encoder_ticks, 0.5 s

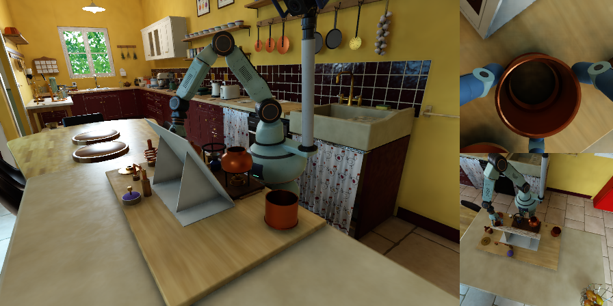R joints 30 24 117 41 33 1, 436 -168 67, 27 20 -94, 43 -90 -6, 72, tips 0 -42 147, 39 23 147, -39 23 147. Torso joints 308. Base. Camera 815 935 477, -50 -79 -34, -84 55 -4
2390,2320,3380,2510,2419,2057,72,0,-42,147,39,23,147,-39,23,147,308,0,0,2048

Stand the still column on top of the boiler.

2391,2297,3376,2484,2440,2087,55,0,-26,142,16,9,140,-16,10,140,308,0,0,2048
